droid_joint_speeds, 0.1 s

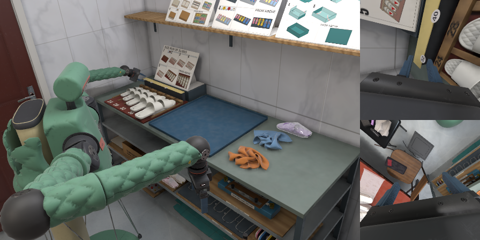R joints 22 114 -16 125 113 -83 26, 491 -552 275, 0 0 -100, 0 100 0, 110. L joints 90 108 -100 76 -81 26 -98, 486 1149 106, 71 40 -58, -50 -28 -82, 36. Torso joints 589. Base. Camera 296 -1325 1043, 17 86 -49, 97 -23 -8

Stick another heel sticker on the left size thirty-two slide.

[0.01, 0.00, -0.01, 0.00, 0.00, 0.00, 0.00, 0.00, 0.00, -0.02, -0.01, -0.03, 0.02, -0.01, -0.01, 0.67, 0.000, 0.000, 0.000, 0.00]
